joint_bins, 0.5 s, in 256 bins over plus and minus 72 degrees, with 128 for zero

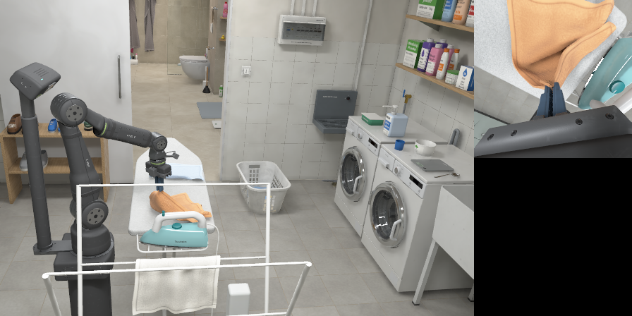R joints -31 -2 116 0 61 -16, 295 170 1024, 6 4 -100, 73 -68 1, 4. Camera 296 -1569 1928, 17 90 -39, 98 -16 7

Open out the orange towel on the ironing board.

136 129 152 135 95 117 0
